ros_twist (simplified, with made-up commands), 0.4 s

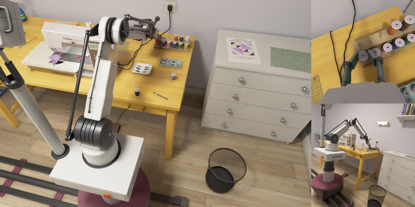R 979 -72 818, 64 -16 -75, -24 -97 0, 29. Base. Camera -448 -396 1740, 64 15 -75, 23 -97 -1

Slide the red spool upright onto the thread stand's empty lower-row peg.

twist: {linear: {x: -0.001, y: 0.001, z: -0.024}, angular: {x: 0.00, y: 0.00, z: 0.00}}
gripper: {position: 0.021}
cmd_vel: {linear: {x: 0.000, y: 0.000}, angular: {z: 0.000}}
